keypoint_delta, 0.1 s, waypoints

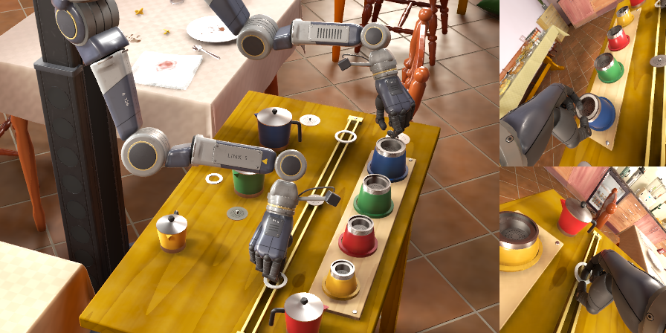R 58 1151 1201, -1 100 0, -35 0 -94, 0, tips 18 36 106, 19 53 108, 6 44 70, -10 41 62, -21 40 56. L 338 1056 1600, 0 100 0, -42 0 91, 5, tips 18 -32 106, 18 -61 108, 7 -43 74, -10 -40 66, -22 -39 59. Base. Camera 1159, 0 59 81, 100 0 0

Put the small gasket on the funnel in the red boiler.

R499500500503500500503500500t501502499i500497498m500500500r500500500l500500499 L501500499498500505502500497t500500500i500500500m500500500r500500499l500500500 B500499500
